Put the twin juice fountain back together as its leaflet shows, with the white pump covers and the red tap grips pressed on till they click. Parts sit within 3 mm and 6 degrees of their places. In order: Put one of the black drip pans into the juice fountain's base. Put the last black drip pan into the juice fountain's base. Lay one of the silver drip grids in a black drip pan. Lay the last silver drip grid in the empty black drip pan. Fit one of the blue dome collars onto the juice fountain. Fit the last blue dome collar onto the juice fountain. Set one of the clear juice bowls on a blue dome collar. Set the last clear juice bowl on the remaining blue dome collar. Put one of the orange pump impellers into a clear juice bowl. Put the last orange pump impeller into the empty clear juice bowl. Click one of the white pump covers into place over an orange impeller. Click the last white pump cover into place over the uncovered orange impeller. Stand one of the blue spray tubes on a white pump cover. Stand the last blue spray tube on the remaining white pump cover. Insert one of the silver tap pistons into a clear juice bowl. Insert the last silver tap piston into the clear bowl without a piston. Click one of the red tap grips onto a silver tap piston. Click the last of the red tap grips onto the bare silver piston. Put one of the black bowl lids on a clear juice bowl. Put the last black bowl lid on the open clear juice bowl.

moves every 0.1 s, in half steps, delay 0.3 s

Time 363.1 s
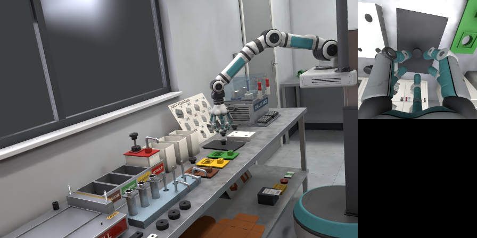C512 R544622724500600500401500489053t500465647i533490647m520528646r480528646l467489647e629503738

R500566500
R504558500
R504536500
R502514500
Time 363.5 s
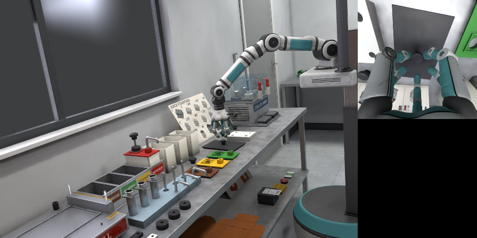C512 R544632724500600500401500489053t500465647i533490647m520528646r480528646l467489647e627509738

R504504502
hold
hold
R502496500t500502500i498500500m499499500r501499500l502500500
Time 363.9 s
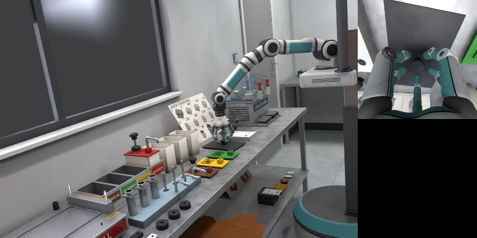C512 R544639724500600500401500489053t500465647i533490647m520528646r480528646l467489647e626516738

Rt500506500i495501500m497496500r503496500l505502500
Rt500509500i492503500m495494500r505493500l508503500
Rt500511500i489503500m494492500r506491500l510503500
Rt500511500i488504500m493491500r507490500l511504500
Rt500509500i489503500m493490500r507490500l511503500
Rt500500499i499501500m497496500r503496500l505502500
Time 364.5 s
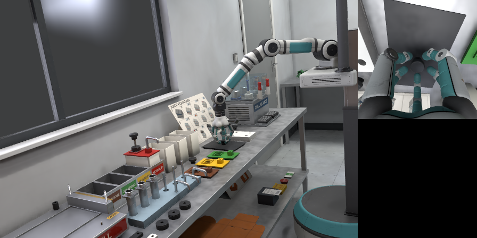C512 R544639724500600500401500489045t500470647i529490647m518525646r482525647l471491647e626516738

Rt500505497i493502496m497495497r504495497l506502497
Rt500513493i483506489m491487490r510487490l516505490
Rt500520490i473509483m485480484r515480484l524508483
Rt500520489i472509482m484479483r516478483l526509482
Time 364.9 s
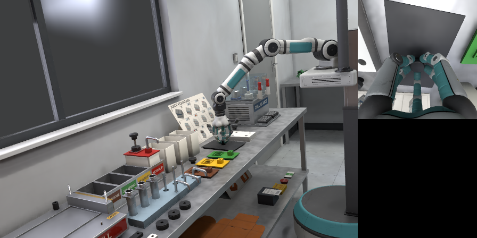C512 R544639724500600500401500489030t500477648i522493649m513518648r486518648l479493648e626516738

Rl525508483
Ri473508483m485479484
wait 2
R502474500
R504450502
R506428510
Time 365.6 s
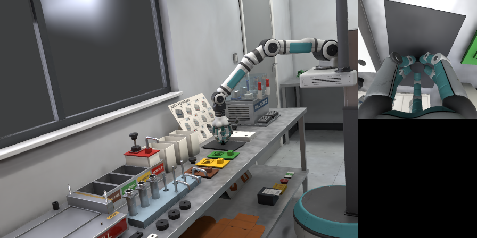C512 R544639724500600500401500489027t500479646i520494647m513518646r487517647l480494646e626516738

R513418524500498500500
R523412545
R534414567
R538414579500498498500
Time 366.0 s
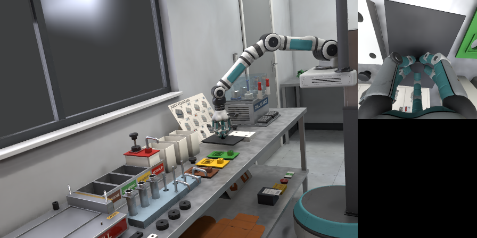C512 R544628725500600500401500489027t500479646i520494647m513518646r487517647l480494646e627509739

R540412581
R540412581500498500500
R540412583500498500500
R540410583
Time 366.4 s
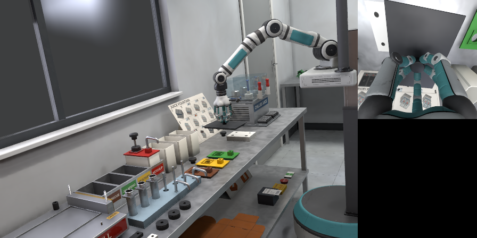C512 R551610740500600500401500488027t500479646i520494647m513518646r487517647l480494646e634490746

R540410583500498498500
R540412583
R540412583502498498500
R540412583502498500500
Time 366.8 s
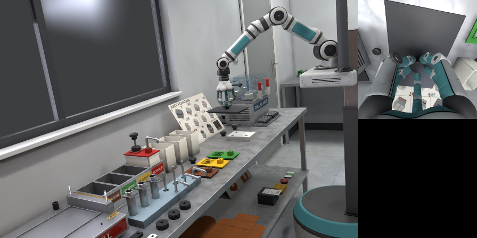C512 R560591758499600499401499486027t500479646i520494647m513518646r487517647l480494646e644474754

R540412583
R540414585500498498500
R542420587
R545426593500498500500
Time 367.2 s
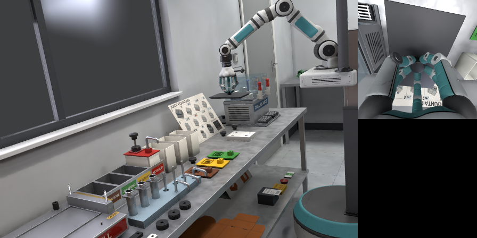C512 R568573776499600500401499485027t500479646i520494647m513518646r487517647l480494646e656463761

R547432597
R549444601502498500500
R551456605502498498500
R553472609500498498500
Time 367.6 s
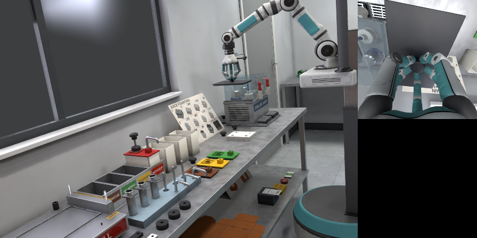C512 R577556795499600499401499483027t500479646i520494647m513518646r487517647l480494646e667456766

R553486611500498500500
R553498611502498500500
R551502605502498500500
R542504583
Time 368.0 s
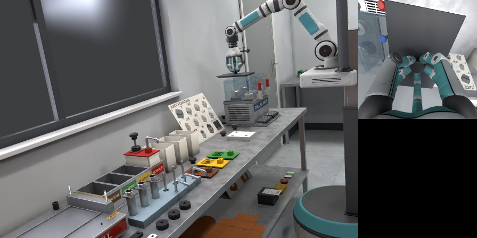C512 R589548821500600499402500482027t500479646i520494647m513518646r487517647l480494646e674454774

R532504559
R517514532
R508522512
R504516502
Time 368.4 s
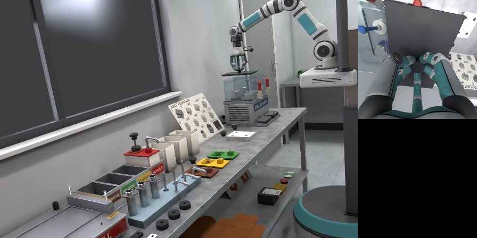C512 R597549839500600499402500481027t500479646i520494647m513518646r487517647l480494646e675456780

hold
hold
Rt500518490r516478483l525507484
hold
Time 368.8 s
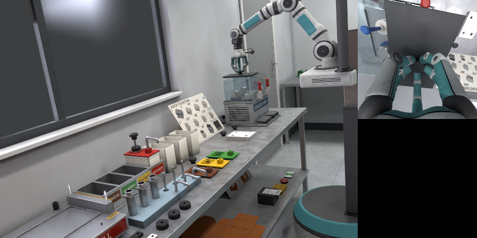C512 R598553842500600500402500481027t500479646i520494647m513518646r487517647l480494646e675457782

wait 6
R504510498500498500500
R506522496500498498500
R506526498
R504520500
hold
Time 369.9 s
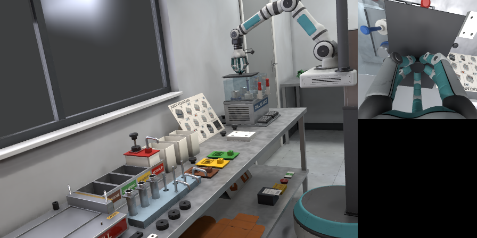C512 R598554841500600500402500480027t500479646i520494647m513518646r487517646l480494646e674457782

R502500500
hold
hold
R506496498
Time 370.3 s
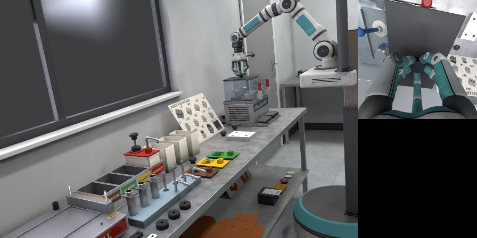C512 R599559841501600500402501480027t500479646i520494647m513518646r487517646l480493646e673458783

R508496498
hold
hold
R504496498
hold
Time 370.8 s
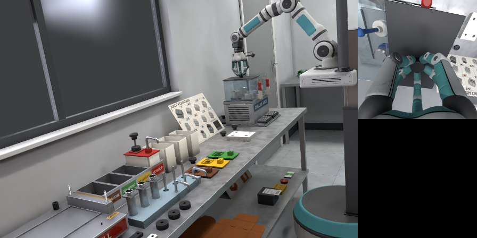C512 R599559841501600500402501480027t500479646i520494647m513518646r487517646l480493646e673458783

hold
hold
R502498502
R500498502
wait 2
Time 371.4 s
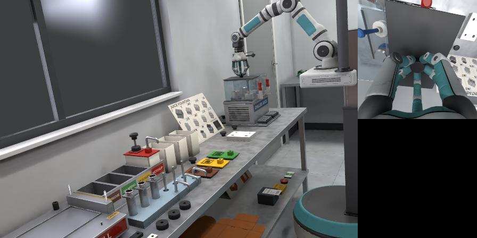C512 R599559841501600500402501480027t500479646i520494647m513518646r487517646l480493646e674457783

hold
Rt500509496i486504493m492488493r509488493l513504493
Rt500501500i499500500m500499500r500499500l501500500
Rt500499500i501500500m500501500r500501500l499500500
Rm500501500r500501500
Rt500500499i500500499m500500499r500500499l500500499
Rt500499499i500500499m500500499r500500499l500500499
Rt500495499i504498499m503503499r497503499l496498499
Rt500492499i508497499m505506499r495506499l492497499
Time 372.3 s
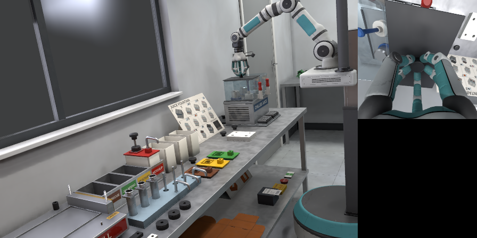C512 R599559841501600500402501480031t500477647i523493647m514520647r486519647l478493647e673458783

Rt500494500i507498500m504506500r496505500l493498500
Ri504499501m502503501l496499501
Rr500501501
Ri499500500
hold
